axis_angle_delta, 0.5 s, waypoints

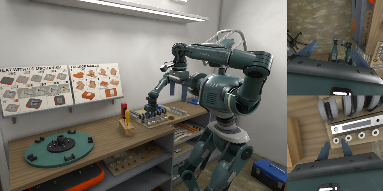R 383 -372 869, 9 -23 -97, -92 -38 1, 38. L 430 213 1202, 0 0 -100, 0 -100 0, 110. Base. Camera 794 935 1408, -26 -93 -25, -96 26 1

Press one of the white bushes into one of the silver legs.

right position: 0.1 -0.2 -1.1; rotation: -0.56 0.14 -0.82 0.3
left position: 0.0 0.0 0.0
base: 0.0 0.0 0.0
